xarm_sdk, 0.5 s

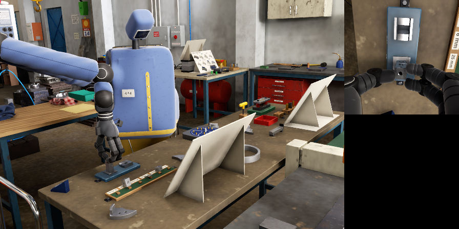R 565 -114 933, 0 -1 -100, 71 70 -1, 16, tips 0 -22 159, 15 16 161, -15 17 160. Base. Camera 1875 112 1460, -97 3 -25, 4 100 -4
arm.set_servo_cartesian([564.7, -114.0, 932.8, -179.4, 0.3, 134.8])
arm.set_gripper_position(91)
arm.move_thumb(0.0, -22.1, 159.2)
arm.move_index(15.2, 16.5, 161.1)
arm.move_middle(-15.2, 16.8, 159.6)
base.move(0.0, 0.0, 0.0)

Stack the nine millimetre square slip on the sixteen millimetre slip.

arm.set_servo_cartesian([564.5, -114.2, 932.8, -179.4, 0.3, 134.8])
arm.set_gripper_position(466)
arm.move_thumb(0.0, -65.8, 180.5)
arm.move_index(15.2, 62.7, 182.6)
arm.move_middle(-15.2, 65.0, 182.2)
